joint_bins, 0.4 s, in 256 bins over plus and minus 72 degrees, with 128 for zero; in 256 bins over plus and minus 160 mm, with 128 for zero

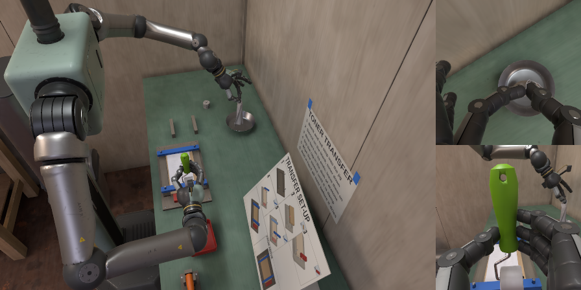R joints -6 51 -20 98 -59 50 96, 349 -147 232, 2 100 5, 100 -2 2, 15, tips 0 -18 144, 23 16 146, 0 16 146, -23 16 145. L joints 43 53 -56 96 -44 -31 156, 647 270 175, 58 -17 -80, -53 -82 -21, 0, tips 0 29 144, 23 -78 145, 0 14 139, -23 -77 146. Torso joints 907. Base. Camera 343 -834 1108, 11 66 -74, 98 -20 -2

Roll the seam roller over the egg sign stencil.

128 128 128 128 128 128 128 2 128 128 128 128 128 128 128 128 128 128 128 128 128 128 128 128 128 128 128 0 128 128 128 128 128 128 128 128 128 128 128 128 128 128 128 128
